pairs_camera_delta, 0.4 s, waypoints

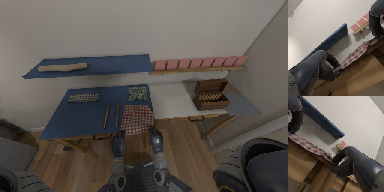R 52 236 649, -9 -33 94, -8 -94 -34, 10, tips 15 34 125, 24 60 125, 6 60 126, -10 40 66, -21 39 60. L -138 251 636, -7 -34 94, 1 94 34, 10, tips 15 -35 124, 23 -59 125, 7 -60 125, -10 -40 66, -22 -40 59. Base. Head -6 49. Camera 1443, 0 -66 -75

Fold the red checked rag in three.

R: position x=+0 y=+0 z=-1 rotation rx=+2.0 ry=-0.4 rz=+0.3 grip=-10 thumb thumb_x=+0 thumb_y=+6 thumb_z=+0 index index_x=+0 index_y=-6 index_z=+0 middle middle_x=+0 middle_y=-6 middle_z=+0 ring ring_x=+0 ring_y=+0 ring_z=-1 little little_x=+1 little_y=+0 little_z=-1 | L: position x=+1 y=-1 z=+0 rotation rx=+2.0 ry=-0.4 rz=+0.3 grip=-2 thumb thumb_x=+0 thumb_y=+0 thumb_z=+0 index index_x=+0 index_y=+2 index_z=+0 middle middle_x=-1 middle_y=+3 middle_z=+0 ring ring_x=+0 ring_y=+0 ring_z=+0 little little_x=+0 little_y=+0 little_z=+0 | base forward=+0 left=+0 turn_left=+0.0 | head pan=-0.1 tilt=+0.0
